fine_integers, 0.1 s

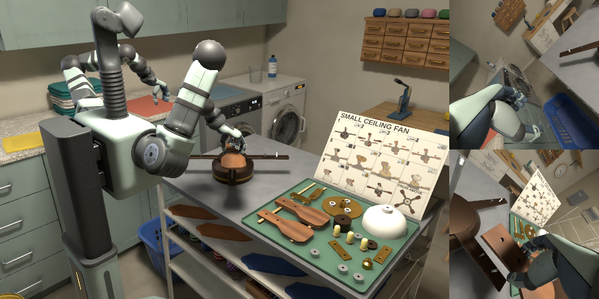R 399 -142 194, -5 -5 -100, 74 -68 0, 38, tips 12 13 104, 20 64 105, 5 64 105, -8 36 47. L 425 332 282, 0 0 -100, -99 -17 0, 48, tips 13 -9 104, 17 -70 106, 4 -70 105, -10 -71 103. Base. Camera -383 -919 712, 63 66 -42, 72 -69 -1
39904,-14234,19424,28482,12501,-985,3849,1227,1316,10443,1995,6419,10534,494,6431,10497,-841,3598,4660,42473,33217,28249,-23994,20263,-70,4795,1271,-915,10427,1726,-6988,10560,354,-6952,10517,-1047,-7062,10261,0,0,0

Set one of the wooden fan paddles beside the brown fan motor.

39741,-13834,18301,28784,11938,-1078,2363,1459,3552,9948,1892,5232,10333,461,5339,10200,-839,3602,4653,42575,33167,28221,-23995,20270,-60,4818,1261,-876,10407,1793,-7033,10479,325,-7002,10572,-1043,-7068,10258,14,7,3
